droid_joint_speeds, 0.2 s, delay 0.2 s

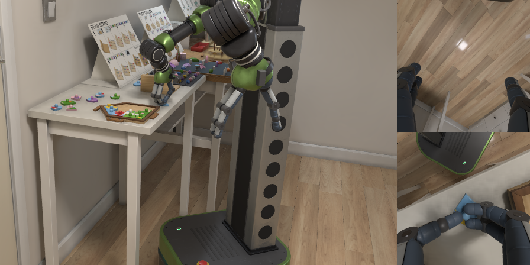R joints -16 -19 84 -13 -106 -17, 215 -208 8, -4 -3 -100, 83 55 -5, 1, tips 0 -10 130, 12 9 131, -12 9 131. L joints 55 34 60 -36 -114 -65, 341 703 241, 0 0 -100, -100 0 0, 126, tips 0 75 145, 12 -74 147, -12 -74 147. Torso joints 830. Base. Camera 831 1563 589, -38 -86 -35, -92 38 6

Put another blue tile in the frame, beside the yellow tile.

[0.00, -0.04, 0.12, -0.01, -0.08, -0.02, 1.00, 0.000, 0.000, 0.000, 0.000, 0.000, 0.000, 0.000, 0.000, 0.000, 0.00, 0.00, 0.00, 0.00, 0.00, 0.00, 0.00, 0.000, 0.000, 0.000, 0.000, 0.000, 0.000, 0.000, 0.000, 0.000, 0.000, 0.000, 0.000, 0.00]
